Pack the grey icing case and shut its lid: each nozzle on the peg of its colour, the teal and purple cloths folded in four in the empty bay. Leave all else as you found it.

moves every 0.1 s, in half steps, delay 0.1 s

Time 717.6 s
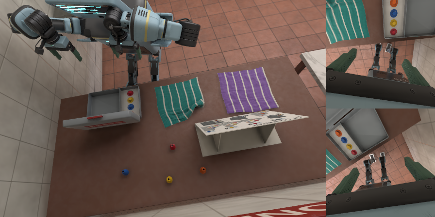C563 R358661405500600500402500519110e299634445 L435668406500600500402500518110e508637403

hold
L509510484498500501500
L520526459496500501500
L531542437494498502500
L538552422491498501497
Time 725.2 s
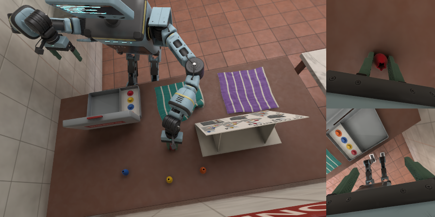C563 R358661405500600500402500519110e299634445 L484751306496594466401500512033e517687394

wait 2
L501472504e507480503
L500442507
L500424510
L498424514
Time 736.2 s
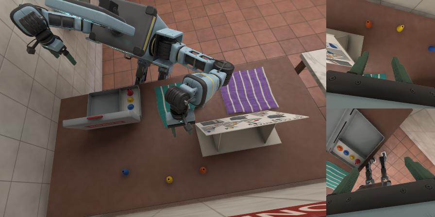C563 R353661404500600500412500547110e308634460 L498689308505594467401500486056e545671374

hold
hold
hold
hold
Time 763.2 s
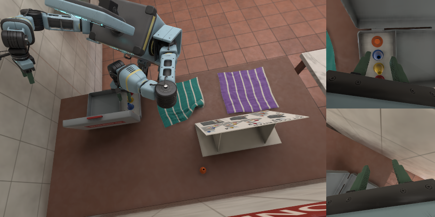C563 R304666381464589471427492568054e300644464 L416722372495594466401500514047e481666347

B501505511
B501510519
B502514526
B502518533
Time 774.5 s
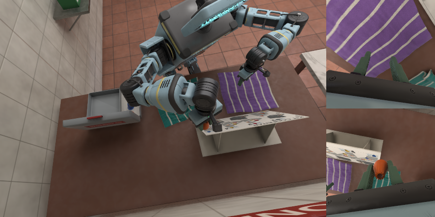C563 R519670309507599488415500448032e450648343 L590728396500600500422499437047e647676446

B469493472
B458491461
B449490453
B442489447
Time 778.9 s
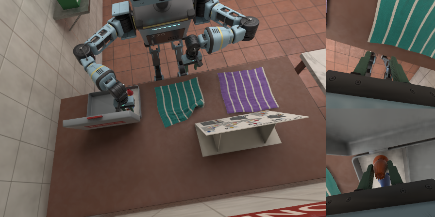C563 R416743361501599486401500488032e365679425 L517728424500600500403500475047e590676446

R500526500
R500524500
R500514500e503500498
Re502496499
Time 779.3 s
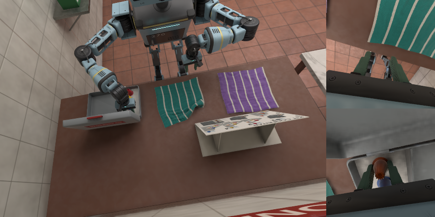C563 R416747362501599486401500488033e365680425 L517728424500600500403500475047e590676446

hold
R500502500
R500500500500500500490
R500500500500500500490
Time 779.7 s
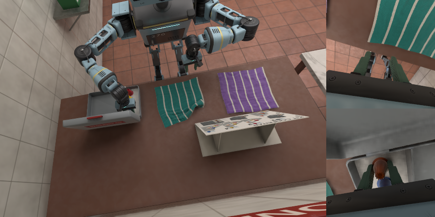C563 R416747361501599486401500488032e365680425 L517728424500600500403500475047e590676446

R500500500500500500515
hold
R500498500
hold
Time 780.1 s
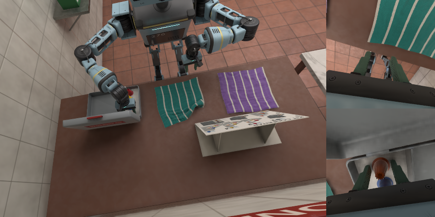C563 R416747361501599486401500488047e365680425 L517728424500600500403500475047e590676446

hold
hold
R500494500
R500472500
R500446500
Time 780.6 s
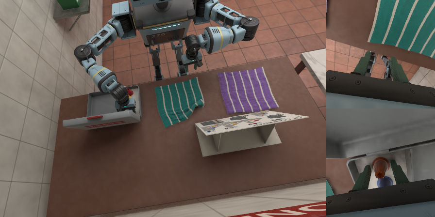C563 R416745361501599486401500488047e365679425 L517728424500600500403500475047e590676446

R500428500
R501424502
R511424512
R522436528503500500500e502468503 L502500499500502500500
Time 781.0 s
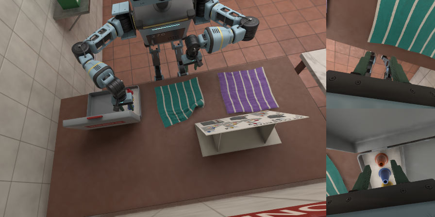C563 R417729362501599486401500488047e365673426 L517728424500600500403500475047e590676446

R542462554506498501500e502472503 L504500499500504500500
R560490573506498501497 L509500499500504500497
R567508582507500500500 L509502499500504500500
R570508583507500500500 L509500499500504500500
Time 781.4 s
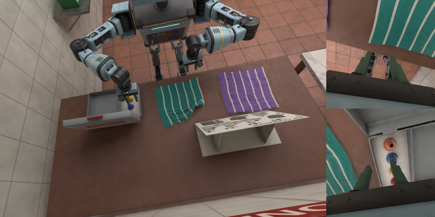C563 R428724376501599489401500488044e366669426 L518728424500600500403500477044e591676447

R570508583507498500500 L507500500500506500500
R568508584508498501497 L507500500500506500497
R567510582508498501500e533486482 L506500498500506500500
R567508582507500500497e541490479 L506500498500504500496
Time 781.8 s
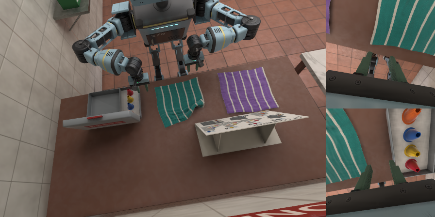C563 R443726394500600495401500486041e372668423 L520728424499600500402499482041e592676448

R568508584507500500500e543494478 L509500499500504500500
R567508582507498500497e552492476 L509500499502504499500
R559506571506498501500 L506500498500504497500
R546504556 L504500499499504498500
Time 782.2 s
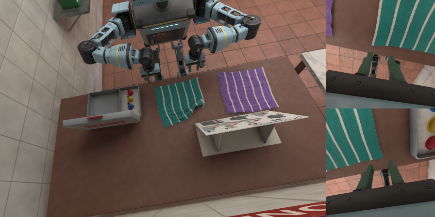C563 R458727411500600499401500486035e382666418 L521728423500600500401500484037e593676449

R526504533503500500500
R510502510
R500500500502500499500
R499500498
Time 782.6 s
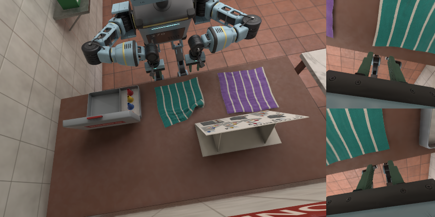C563 R461728415500600500401500486035e385666416 L522728423500600500401500486037e593676449

hold
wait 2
R500500497
hold
hold
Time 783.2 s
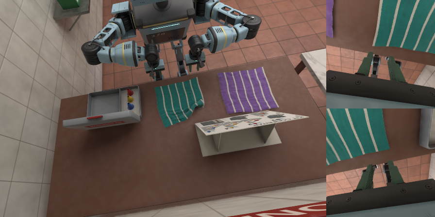C563 R461728414500600500401500486035e385666416 L521728423500600500401500485037e593676449

hold
R500524493500498500500 L501522494
R500548483 L502546489500498500500
R498562477500498500500 L501562484500496500500
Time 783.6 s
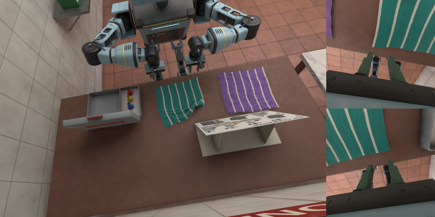C563 R461733413500600500401500485035e385669416 L522733422501600500401501485037e593679449

R498562477500496500500 L501562484
R499556481 L501556487500498500500
R500548486e505520497 L502548489
R500540490 L500540493498498501500
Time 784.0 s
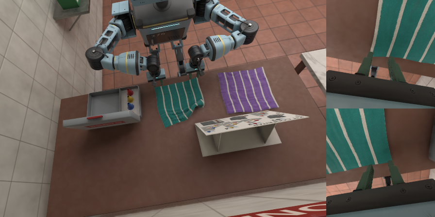C563 R461745409500600500401500483035e386676415 L522745419501600500401501483037e592686448

R501536494499498498500 L500536497
R500536500 L500536500
R500532500500500500500 L500532500
R500520500 L500518500
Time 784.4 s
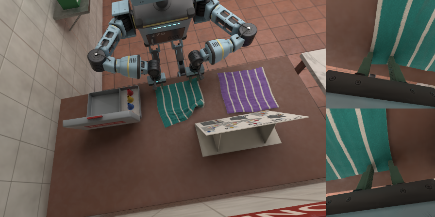C563 R461753408500600500402500482035e387680414 L522752419500600500402500483037e592690448

L500510500500500500497
hold
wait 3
L502508499
R500506500500500500490 L500508500503500500490
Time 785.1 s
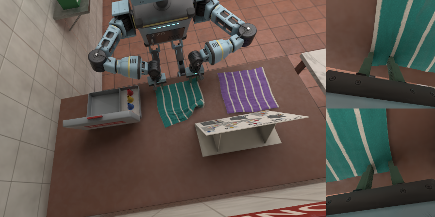C563 R461753408500600500402500483035e387680414 L522752419500600499402500483034e592690448

R503506500500500500490
R504506499500500500490 L497506500500500500490
R504506499500500500490 L496506501500500500490e497496495
R504506502502500499490 L494506499500500500491
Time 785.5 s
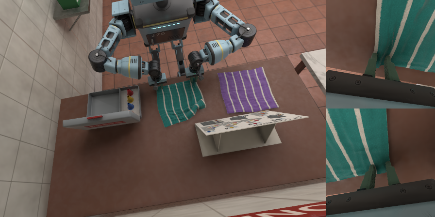C563 R462753408500600499402500483016e388680414 L521752419500600500402500482015e592689448

R504506502502500499492 L494506499500500500493
R503506500500500500493 L497506500500500500495
R503506500501500502495 L498506501
hold
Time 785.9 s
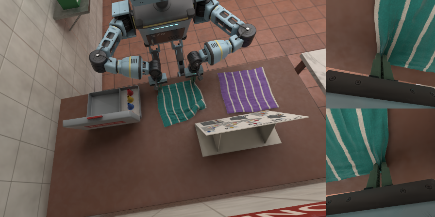C563 R463752408500600500402500482002e388680414 L520752419500600499402500482003e591689447

R500506500500500500500
hold
hold
R499476496498500501500e498480501 L502476496
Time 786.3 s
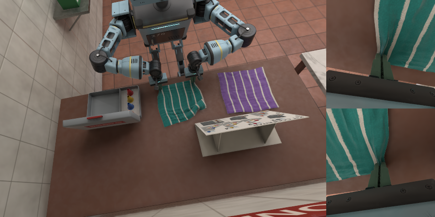C563 R463752408500600500402500482002e388680414 L520752419500600499402500483003e591689447

R499444491497500500500e493460505 L501444492497500500500
R499418488494500499500 L502418489494500499500
R500410490 L503410491496500498500
R502408489496500501500 L504408488496500498500
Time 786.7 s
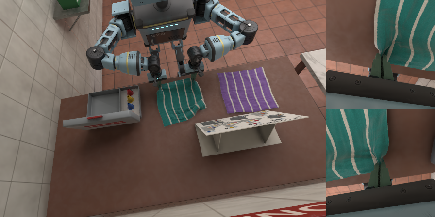C563 R463737406501600497402500482002e387671415 L521737417501600497402500483003e591681447

R502408486494502499500 L502408486494500499500
R501408487494500499500 L502408486494500499500e497448502
R501408487494500499500e497474507 L502408489494500499500e494446502
R504408488496500501500e506450513 L502408489496500498500e493450500
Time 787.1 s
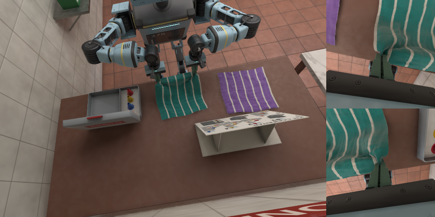C563 R463717403502600493402501482002e386663417 L521717414501600493402500483003e591671448

R504410488496500501500e509440516 L502410486496500498500e490452502
R504406488493500500500e507444517 L505410487494500499500
R501408487494500499500 L504408488493500497500
R501408487494500499500 L502408489493500497500
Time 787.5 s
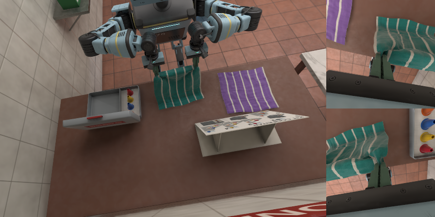C563 R464697401502599489402500482002e388652420 L522697411502599489402500483003e588660449

R501410487494500499500 L501410487e483436514
R504410488494500499500 L502410486496498498500e483434517
R504410488494502499500 L504410488493498497500e479446512
R502418489496500501500 L502418489494500499500e481460508
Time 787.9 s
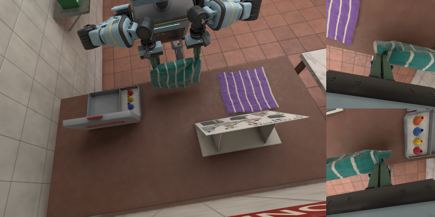C563 R464678398503599485402501483002e391644423 L522678409503599485402500482003e584648451

R501432492496500501500 L502432489
R501460494 L503462493497500500500
L500488497
hold
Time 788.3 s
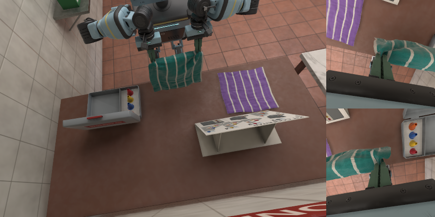C563 R464668397503599483402500483002e393640424 L522668407503599483402500482003e582644452

R500506500 L500504500
R500528503 L501528504502500499500
R498552504503500500500 L499552506504500499500
R499566498506500501500e489526488 L500568500506500501500
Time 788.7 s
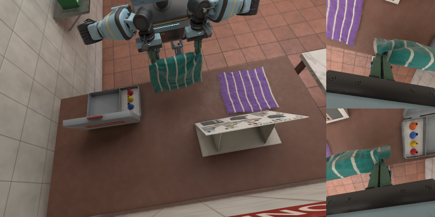C563 R464674398503599484402500483002e392642423 L522674408503599484402500483003e583647451

R500570490506500501500e494526487 L503570491
R504568475 L504566475503500500500
R507562461 L507562461503500500500
R509558447503500500500 L508560448
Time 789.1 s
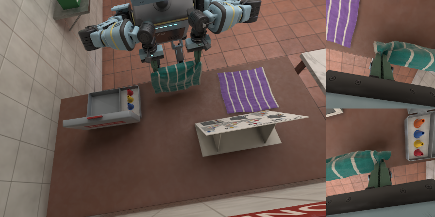C563 R465688393502599486402500482002e392649420 L523688403503599487402500482003e585654448

R512556443 L510558444e493530483
R512558443 L510556442500500500500e489522484
R512556443 L510556442
R510556442 L509556443501500502500
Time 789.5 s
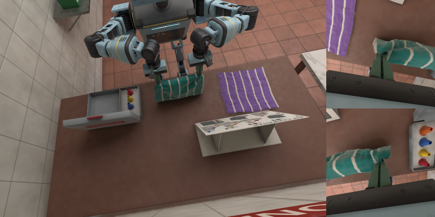C563 R467700380502599488402500483002e397656416 L525700391503599487402500482003e583660445

R510556442500500500500 L509558443
R510556442 L510556442
R512556443500500500500 L512556443500500500500
R512556443 L510556444
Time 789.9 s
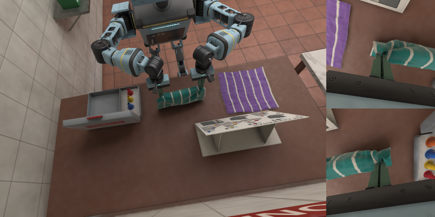C563 R470713368502599489402500483002e403663413 L528713378502599489402500483003e579668440

R512556443500500500500 L509556443502500499500
R512556443 L509556443
R509556447503500500500 L508556448503500500500e466526482
R504550478511500502500 L504550478511500502500e471520486
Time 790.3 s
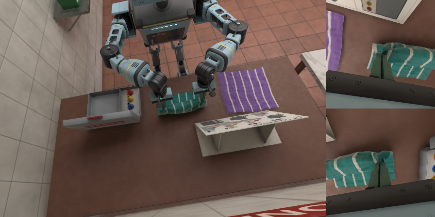C563 R472725356502600490402500483002e412671410 L530725367502600491402500483003e571674435

R497540517522500504500 L498540514522500504500
R492530547531500505500 L490530546529500507500
R487526562535500508500 L489524564533500506500
R487520565535500508500e502512499 L490520566535500505500
